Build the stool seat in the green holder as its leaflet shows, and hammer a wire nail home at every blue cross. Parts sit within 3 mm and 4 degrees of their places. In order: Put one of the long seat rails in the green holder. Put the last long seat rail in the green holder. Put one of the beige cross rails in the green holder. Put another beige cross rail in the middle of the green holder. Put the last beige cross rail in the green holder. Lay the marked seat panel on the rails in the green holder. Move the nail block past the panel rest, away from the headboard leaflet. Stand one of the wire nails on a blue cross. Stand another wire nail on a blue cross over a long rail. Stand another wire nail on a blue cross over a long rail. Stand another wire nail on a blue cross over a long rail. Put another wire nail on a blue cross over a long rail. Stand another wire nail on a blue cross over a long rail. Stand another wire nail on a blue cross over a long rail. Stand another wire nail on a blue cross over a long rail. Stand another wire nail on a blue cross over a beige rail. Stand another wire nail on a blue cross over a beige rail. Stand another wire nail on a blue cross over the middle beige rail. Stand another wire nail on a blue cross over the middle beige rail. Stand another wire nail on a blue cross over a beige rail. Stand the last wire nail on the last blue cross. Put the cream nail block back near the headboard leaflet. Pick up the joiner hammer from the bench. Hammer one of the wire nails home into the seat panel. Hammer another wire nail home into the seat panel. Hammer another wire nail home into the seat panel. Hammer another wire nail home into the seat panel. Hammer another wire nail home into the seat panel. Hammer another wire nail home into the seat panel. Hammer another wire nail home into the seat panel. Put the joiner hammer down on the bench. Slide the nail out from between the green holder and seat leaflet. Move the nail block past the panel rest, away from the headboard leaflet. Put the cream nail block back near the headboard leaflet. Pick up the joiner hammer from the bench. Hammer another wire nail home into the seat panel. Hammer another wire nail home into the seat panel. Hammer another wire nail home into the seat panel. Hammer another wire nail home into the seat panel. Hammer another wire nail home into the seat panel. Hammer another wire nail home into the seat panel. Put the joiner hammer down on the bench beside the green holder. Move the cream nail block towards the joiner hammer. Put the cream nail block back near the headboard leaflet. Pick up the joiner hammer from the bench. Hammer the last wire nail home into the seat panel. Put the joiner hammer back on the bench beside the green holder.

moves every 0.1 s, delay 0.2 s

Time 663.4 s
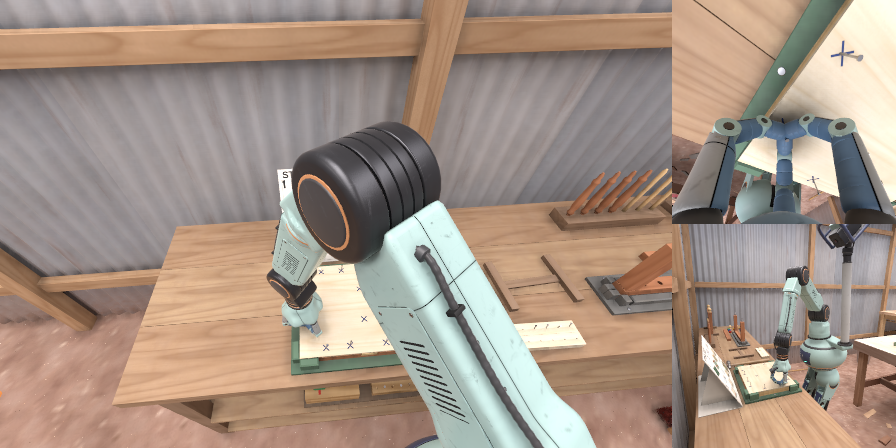C548 R480681330504600504598496518000t500496631i506504631m495504631e506540301 E495548

hold
hold
Rt500509493i486492489m514492489
Rt500500499i499500500m501500500
Rt500498500i501501500m498501500
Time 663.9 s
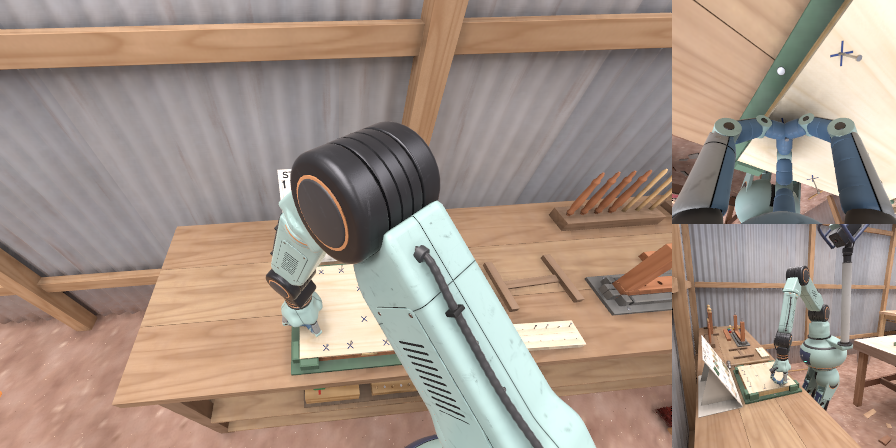C548 R480681330504600504598495518000t500496631i506504632m495504632e506540301 E495548

Rt500496500i503502500m497502500
Rt500490501i508504500m493504500
Rt500488501i509505500m492504500
Ri506503500m494503500
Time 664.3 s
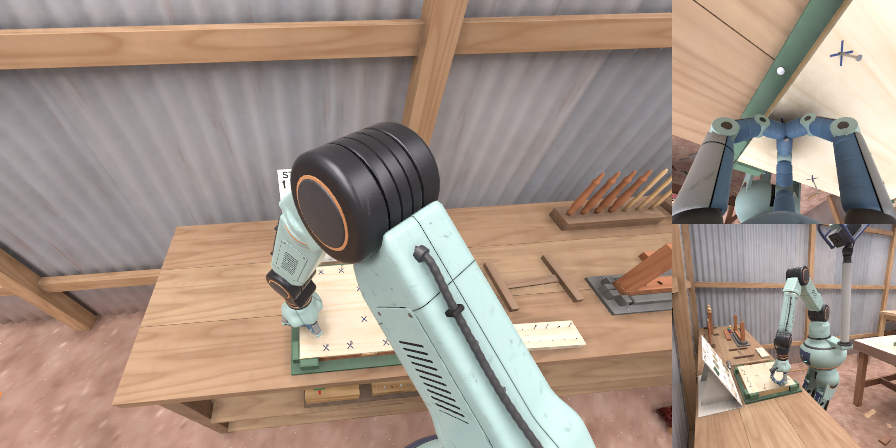C548 R480681330504600504598495518001t500493631i508505632m492505632e506540301 E495548

Rt500497500i502501500
Rt500501500
hold
hold
R500489499i499500501
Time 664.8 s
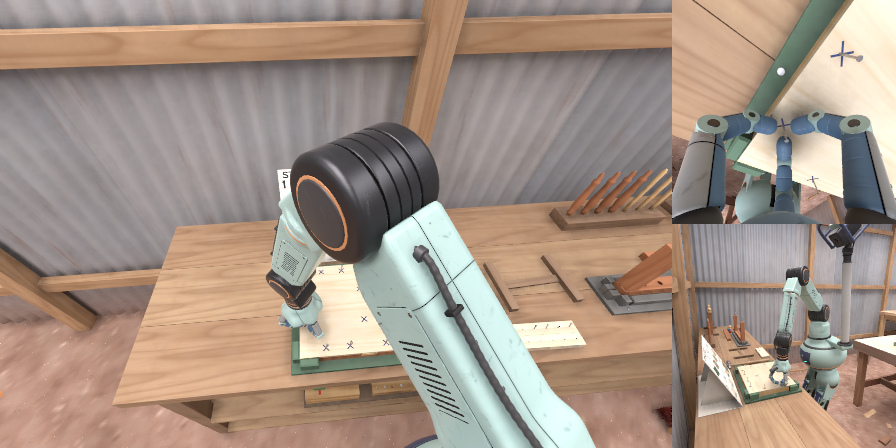C548 R480681330504600504598495518017t500483632i514508632m486509632e506541301 E495548

R500477499
R501463499m500499500
R505457499499499500500
R524465500499493500500
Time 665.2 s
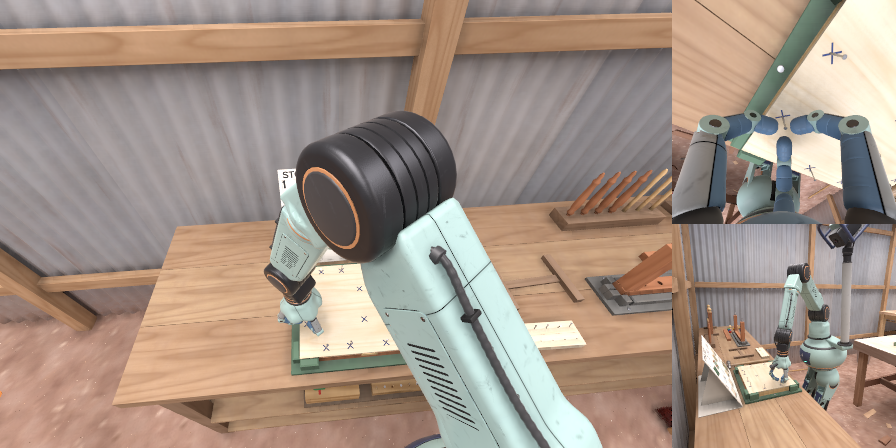C548 R480674330504600504598495518017t500484632i514508633m486509632e508537298 E495548

R545479500499487500500
R558491500499484500500
R562498500499483500500
R563500499499483499500
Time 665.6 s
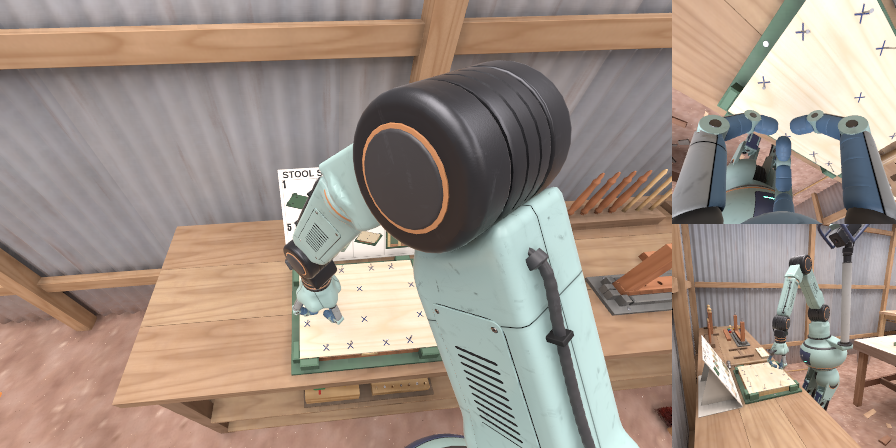C548 R494661330503600504595496531016t500484632i514508633m486508632e519525292 E495548

R563500499499483499500
R564501499499482499500
R564501500499482499500
R563500500499482499500
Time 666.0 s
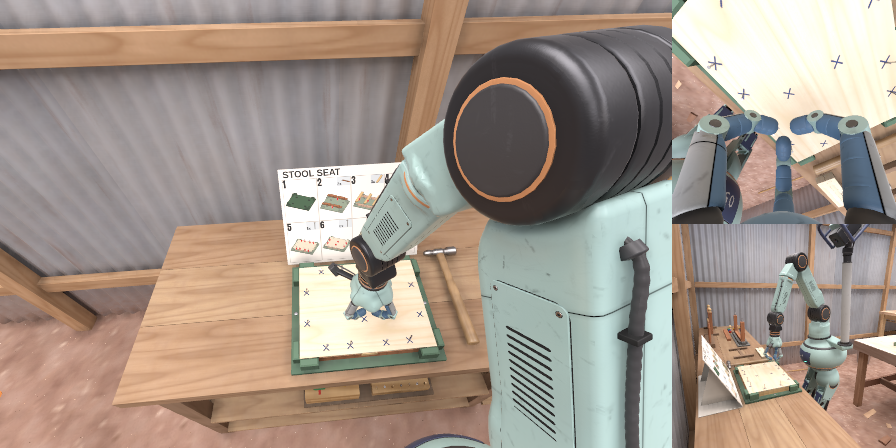C548 R522661330502600504584496555016t500484632i514508633m486508632e534520292 E495548

R563500500499482499500
R563500500499482499500
R564500500499482499500
R565500500499482499500
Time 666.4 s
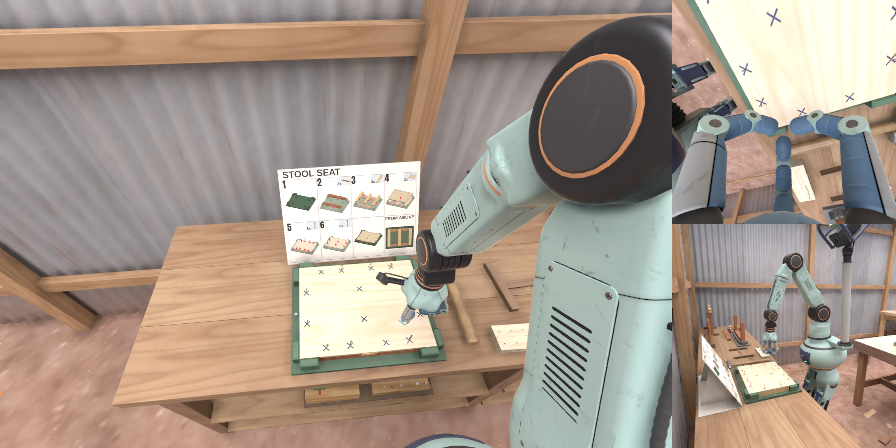C548 R549661330501600503566497575016t500484632i514508633m486508632e548518293 E495548

R565501500499482499500
R564501500499482499500
R564501500499483499500
R565501500499482499500
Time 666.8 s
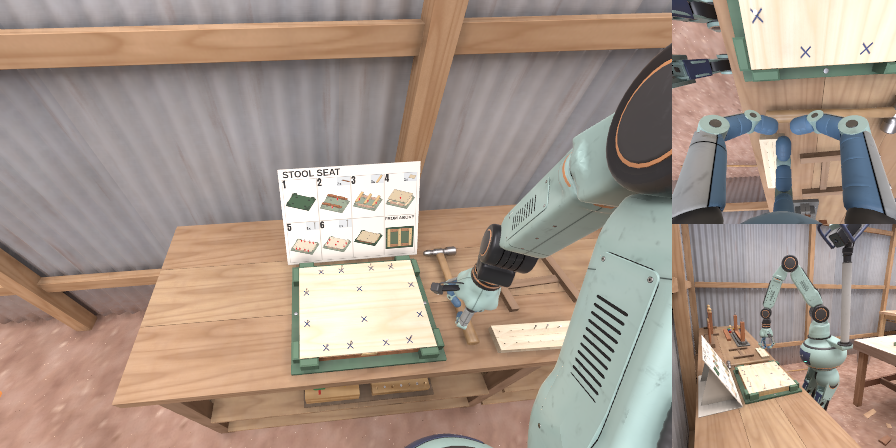C548 R577661330500600502543498590016t500484632i514508633m486508632e563519293 E495548

R564500501499482499500
R564500501499482499500
R564502500499483499500
R561508500499484499500
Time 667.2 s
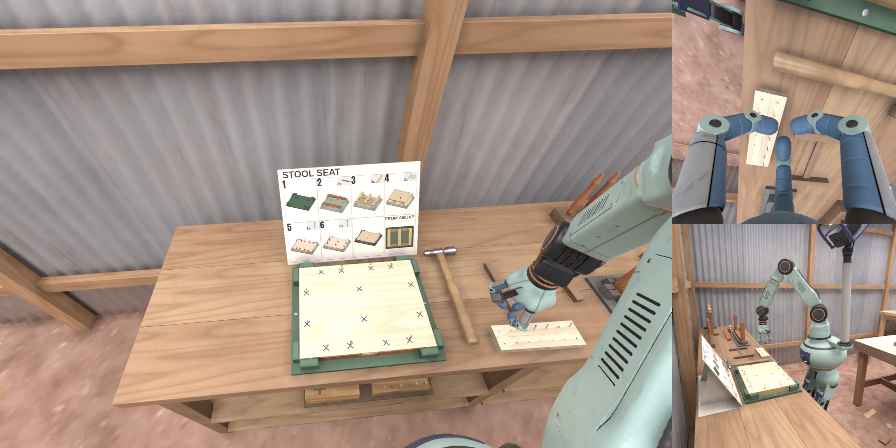C548 R605660331500600501517499598016t500484632i514508633m486508632e578523293 E495548

R553517501499485499500
R533529501500491499500
R512538501500497499500
R501535501500499499500
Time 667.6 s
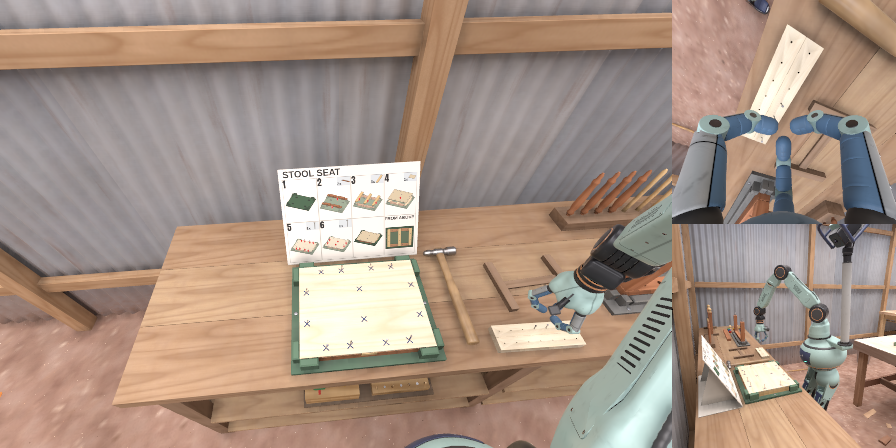C548 R628664331499600500496500600016t500484632i514508633m486508632e592531295 E495548

R499525501
R500513500
hold
R500500500
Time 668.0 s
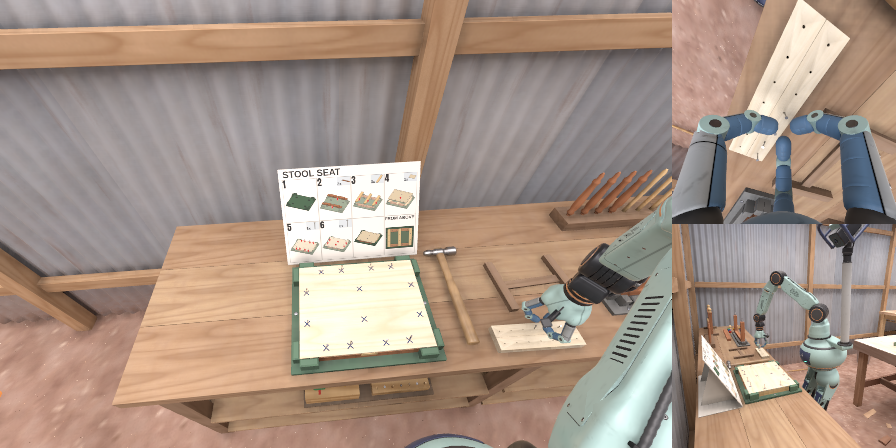C548 R631679331500600500493500600016t500484632i513508633m486508632e599540300 E495548

hold
hold
R500506501
R500513501
R500514500
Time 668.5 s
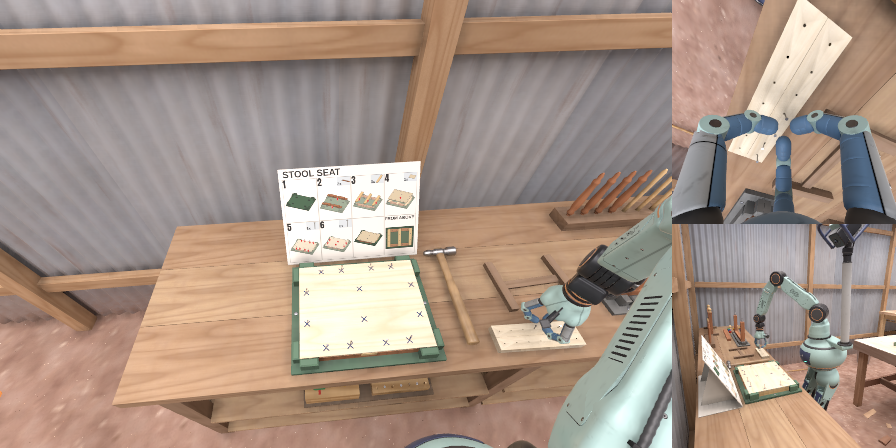C548 R631679331500600500493500600016t500484632i513508633m486508632e599541300 E495548

R500512500
R500511500
R500510500
R500506500
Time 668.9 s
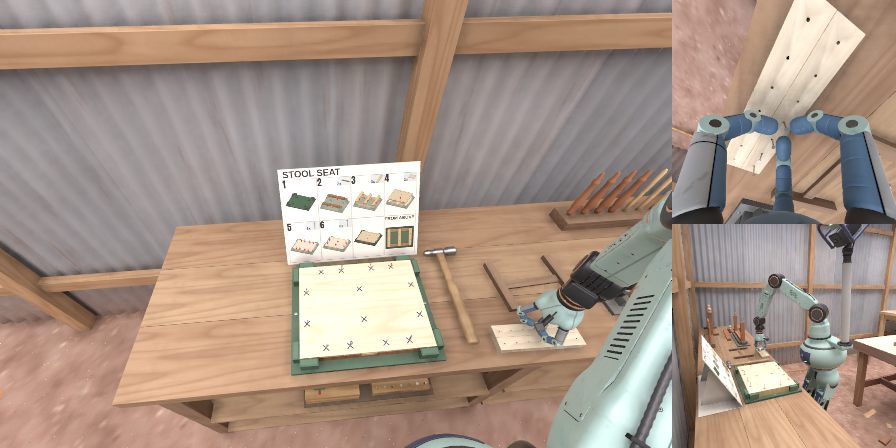C548 R631684331500600500493500600016t500484632i513508633m486508632e601545303 E495548

hold
hold
Rt500504501i496497500m504498501
hold
Rt500504500i495497499m504498500
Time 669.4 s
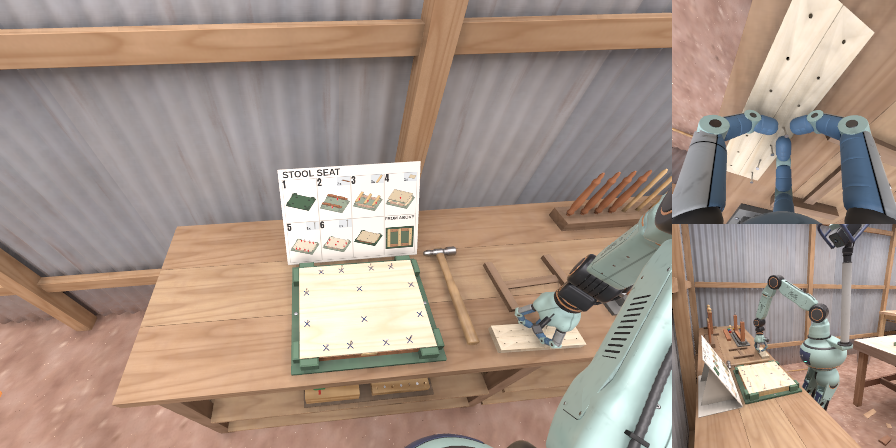C548 R631687331500600500493500600016t500484632i513508633m486508632e602547304 E495548

Rt500505500i495497500m505498500
Rt500505500i495497500m505498500
Rt500505500m505498500
Rt500505500i496498500m505497500
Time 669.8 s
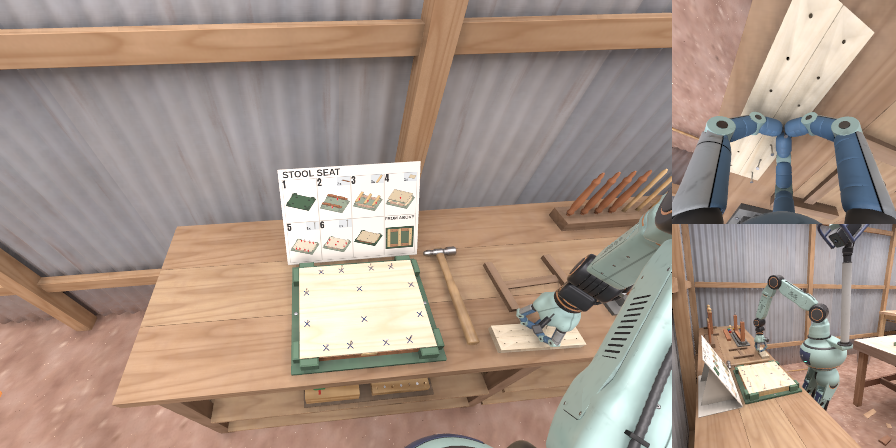C548 R631687331500600500493500600006t500489633i509505633m490506633e602547304 E495548

Rt500501498i497498497m503498497
Rt500502497i496498496m503498496
hold
Rt500505498i494497497m505497497
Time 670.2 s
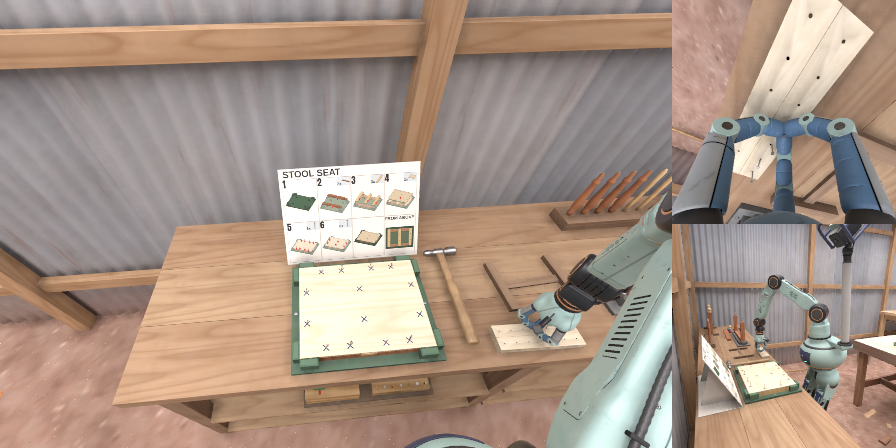C548 R631687331500600500493500600000t500493634i506504634m493504634e602547304 E495548

hold
Rt500504498
hold
hold
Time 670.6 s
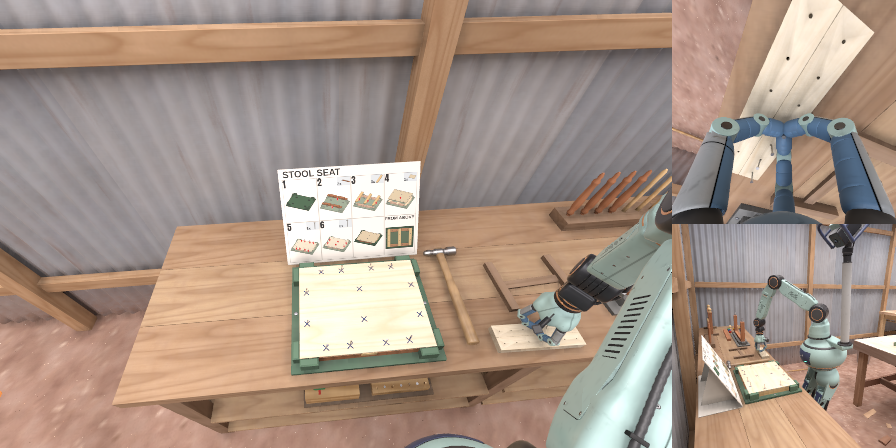C548 R631687331500600500493500600000t500492633i506504634m493504634e602547304 E495548

Rt500505497i493497494m508496494
Rt500510492i485492487m516491486
Rt500517486i478488477m523487476
Rt500518484i476487473m525486473
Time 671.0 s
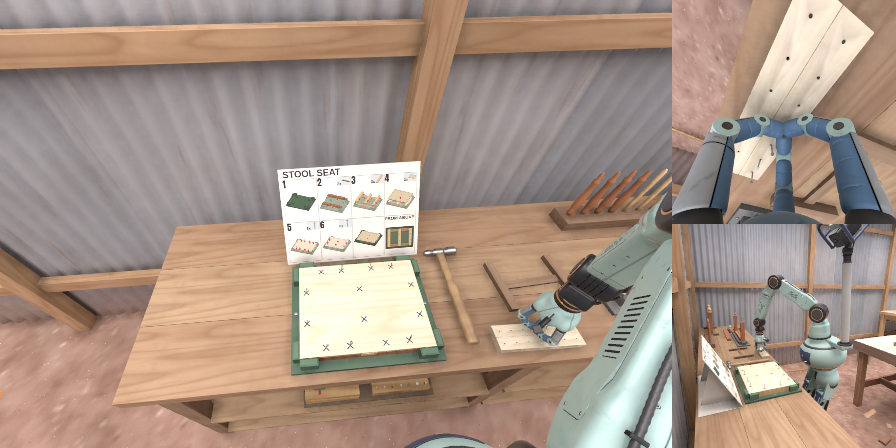C548 R631687331500600500493500600000t500494633i505503633m493504633e602547304 E495548

R500498500
R500496500t500518484
R500496500
R500496500
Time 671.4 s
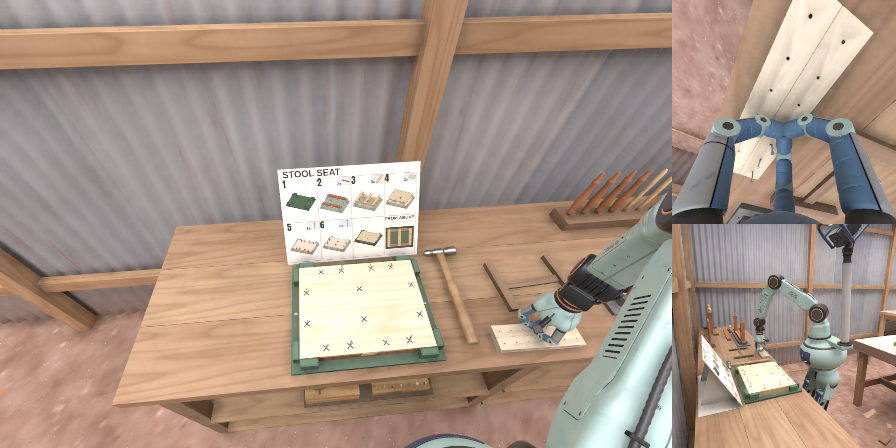C548 R631687331500600500493500600000t500494632i505503633m494504633e602547303 E495548

hold
hold
hold
hold
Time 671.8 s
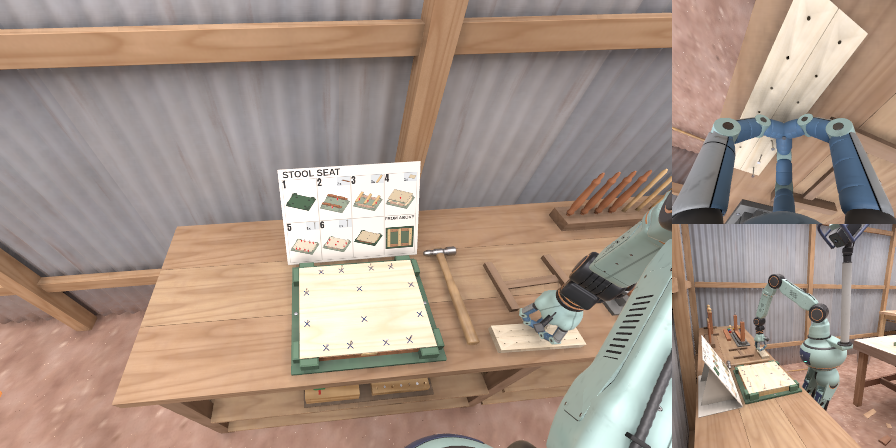C548 R631685331500600500493500600000t500494632i505503633m494504633e601545303 E495548

hold
R500493500
R500484500
R500476500
R500470499
R498459500
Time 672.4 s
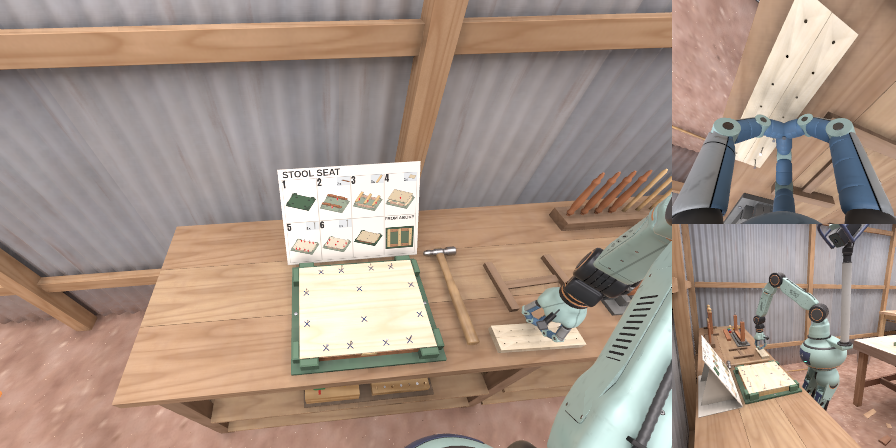C548 R631680331500600500493500600000t500494632i505503633m494504633e600543302 E495548

R492452502
R472465506i476487473m525485472
R452482511
R442494514
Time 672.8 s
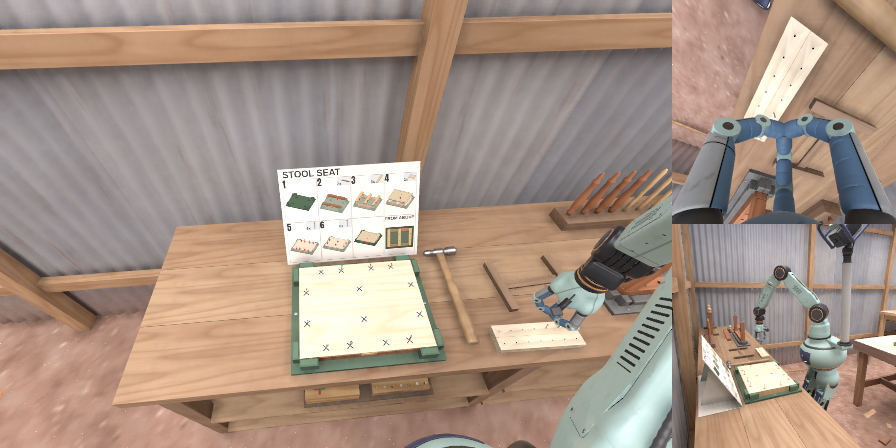C548 R628663332501600500493500600000t500494632i505503633m494504633e593531295 E495548

R441499515
R440501514500499501500
R439500514
R439500514
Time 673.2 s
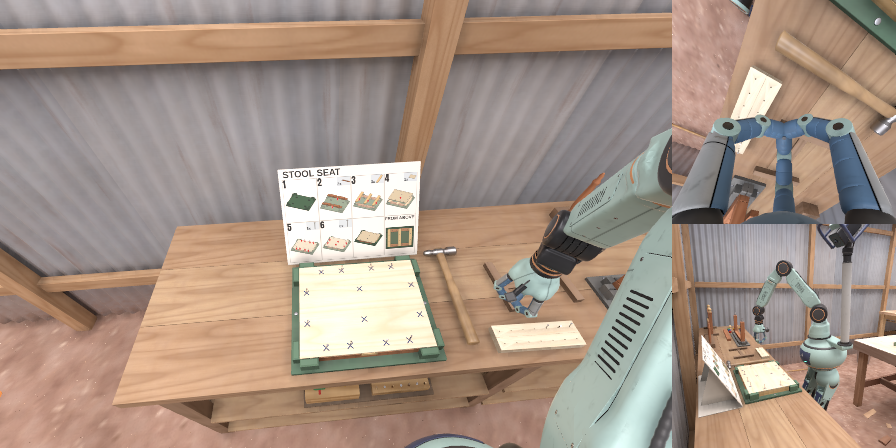C548 R603660337501600500493500600000t500494632i505503633m494504633e579525296 E495548

R439501514
R439501514
R439500514500499501500
R439500514
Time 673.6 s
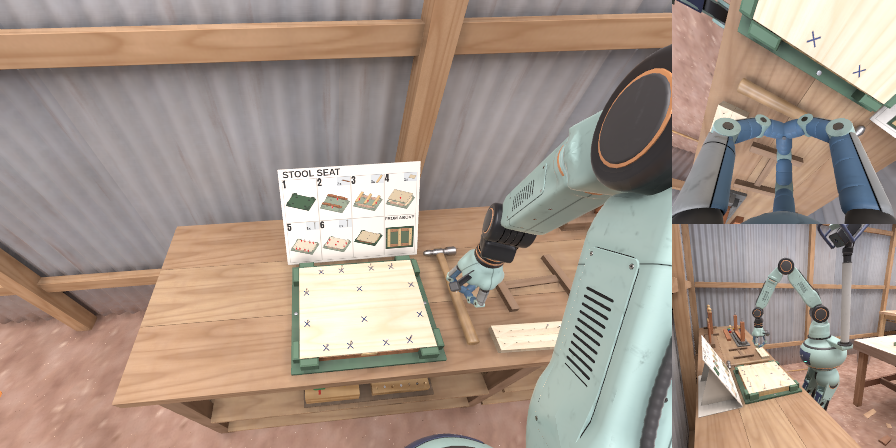C548 R576660343501600500492500600000t500494632i505503633m494504633e565523298 E495548

R439501515
R439501515
R439501515
R440501515
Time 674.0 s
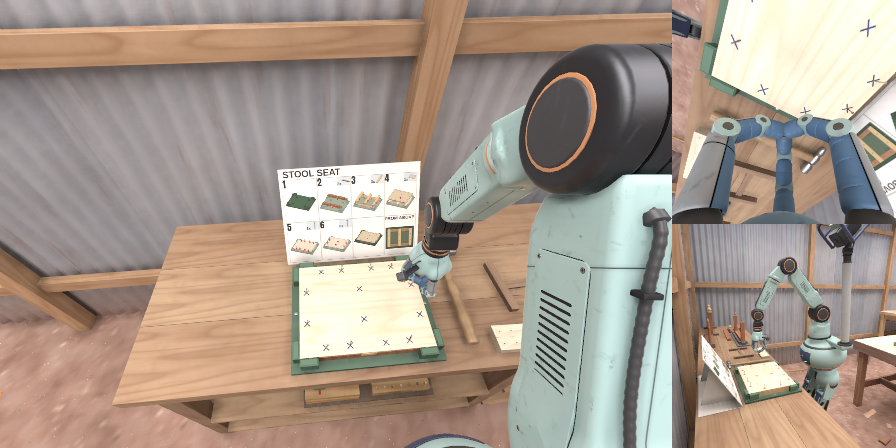C548 R549660348501600500491500600000t500494632i505503633m494504633e552524301 E495548

R441502514500499501500
R449510512
R460521509
R477529506
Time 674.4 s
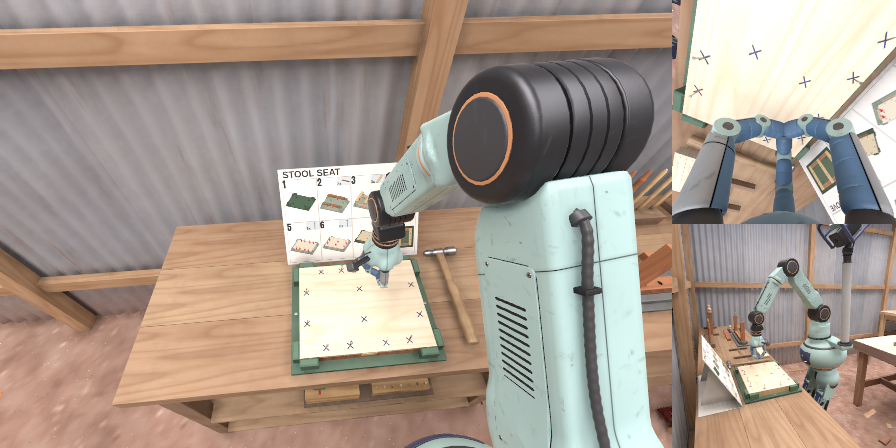C548 R523661354501600500491500600000t500494632i505503633m494504633e539528304 E495548

R493531503
R500527500
R501521499
R500511500
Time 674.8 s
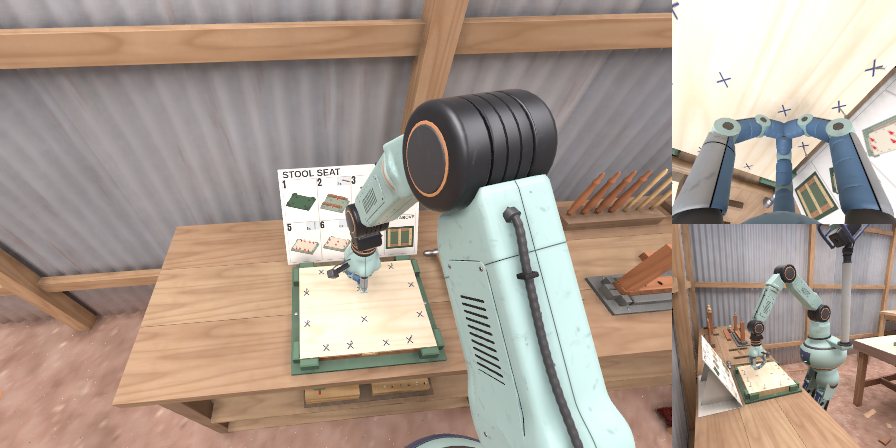C548 R515673356500600499491501600000t500494632i505503633m494504633e532536310 E495548

hold
hold
hold
hold
R500504500
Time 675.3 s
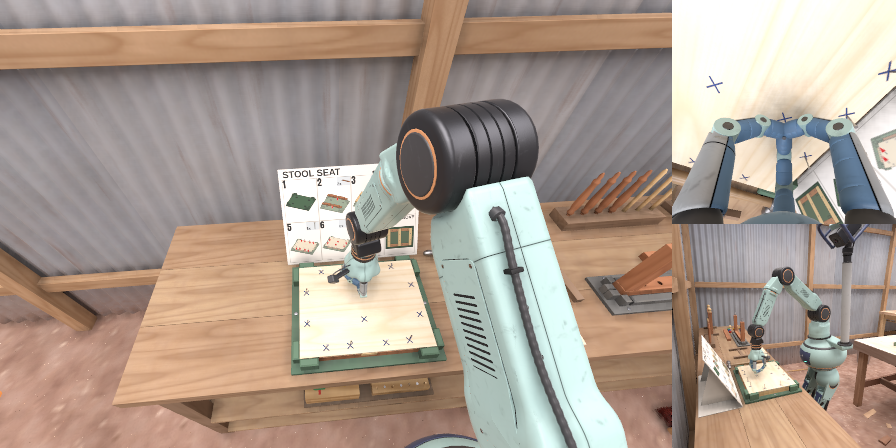C548 R515677356500600500491500600000t500494632i505503633m494504633e531540313 E495548

R499508501t500518485i475488474m525485471
R499509501
R500507500
R500506499
R500509499
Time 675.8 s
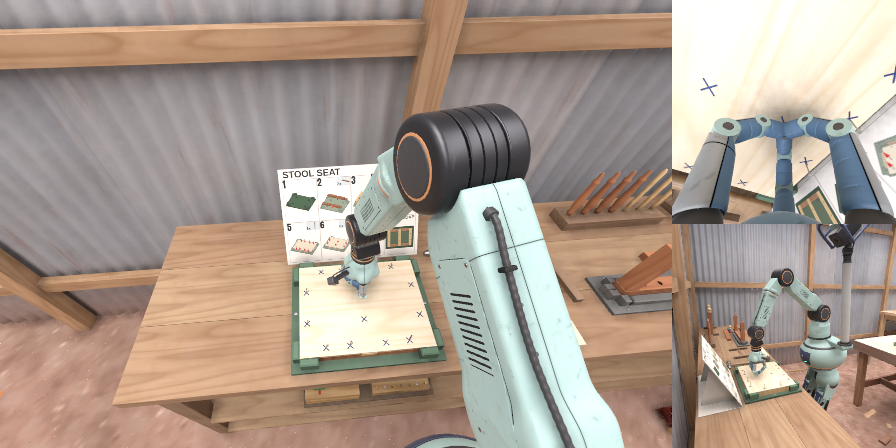C548 R515679356500600500491500600000t500495632i505503633m494504633e530542315 E495548

R500511499
R501512499t500518484i476486473m525485473
R501512499
Ri477486475m524486475
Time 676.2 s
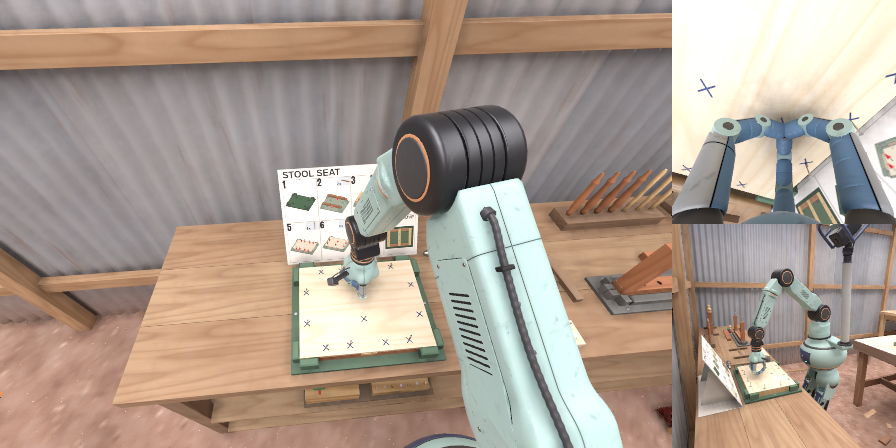C548 R515680357500600500491500600000t500495632i505503632m494504632e530542315 E495548

hold
hold
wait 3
R500511500
R500512499
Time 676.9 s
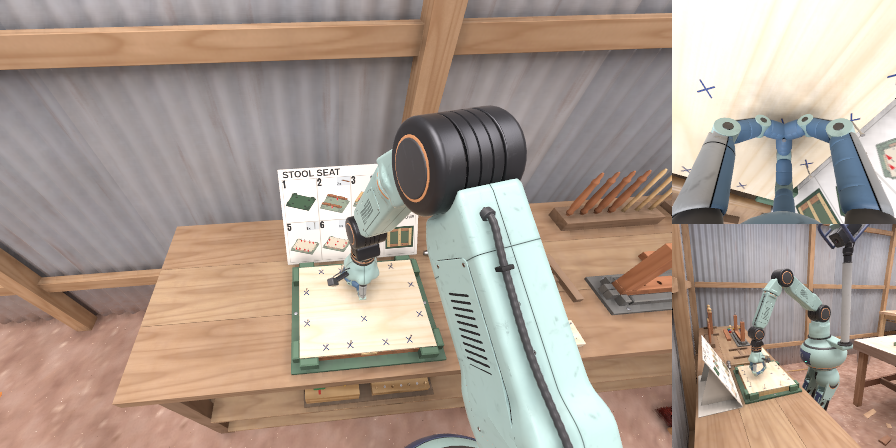C548 R515680357500600500491500600000t500495631i504503631m494503631e530543316 E495548

R500513499
R500514499
hold
hold
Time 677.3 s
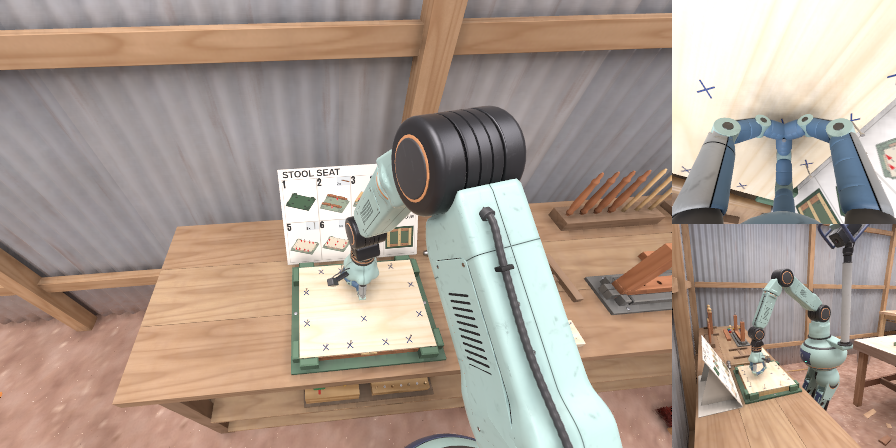C548 R515680357500600501491499600000t500495631i505503631m494503631e530543316 E495548

hold
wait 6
R501515499
hold
hold
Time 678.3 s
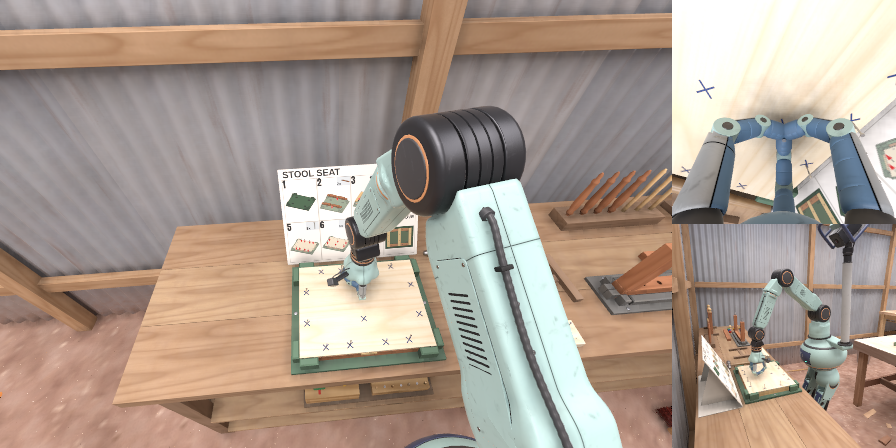C548 R515680357500600501491499600000t500495631i505503631m494503631e530543316 E495548

hold
hold
Rt500518486m524486476
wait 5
R500516499
hold
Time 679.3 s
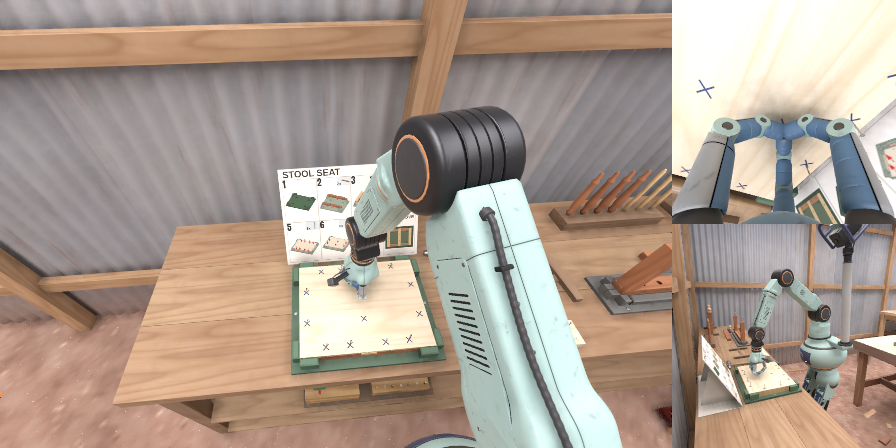C548 R515680357500600501491499600000t500495630i505503631m494503631e530543316 E495548

hold
hold
hold
hold
hold
